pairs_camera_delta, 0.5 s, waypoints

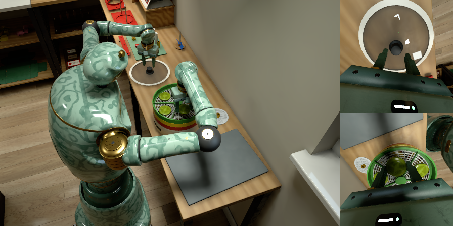R 63 -23 1262, 0 66 75, -94 25 -22, 54. L -120 -283 1648, 0 67 75, -96 -21 20, 46. Base. Camera 1107, 0 -67 -75

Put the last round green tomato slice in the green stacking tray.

R: position x=-2 y=+15 z=+16 rotation rx=+0.1 ry=+0.3 rz=+0.4 grip=-1 | L: position x=+0 y=+15 z=+16 rotation rx=+0.0 ry=-0.5 rz=-0.1 | base forward=+0 left=+0 turn_left=+0.0
